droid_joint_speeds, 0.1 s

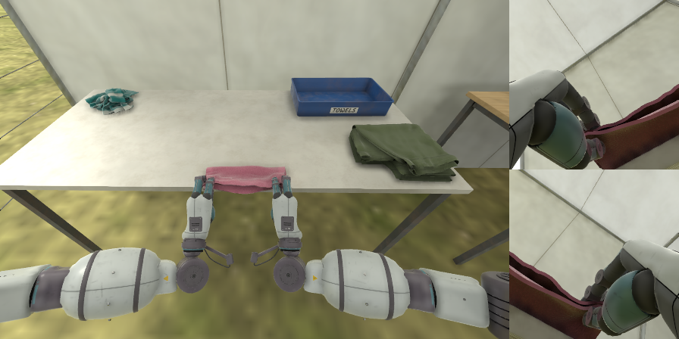R joints 67 42 -88 114 -81 -87 106, 653 -78 42, 99 -2 -15, 15 0 99, 0, tips 22 46 155, 35 66 156, 6 65 154. L joints 72 50 -94 117 -79 -88 114, 650 144 42, 99 0 -16, -16 0 -99, 1, tips 23 -47 152, 30 -70 154, 5 -68 153. Torso joints 393. Base. Head 0 46. Camera 230 0 544, 70 0 -72, 0 -100 0

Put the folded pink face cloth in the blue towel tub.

[0.13, 0.13, 0.16, 0.43, 0.70, 0.23, -0.36, 1.00, 0.000, 0.000, 0.000, 0.000, 0.000, 0.000, 0.000, 0.000, 0.000, 0.17, 0.16, 0.14, 0.43, 0.72, 0.26, -0.35, 1.00, 0.000, 0.000, 0.000, 0.000, 0.000, 0.000, 0.000, 0.000, 0.000, -0.006, 0.000, 0.000, 0.00, 0.00, 0.00]
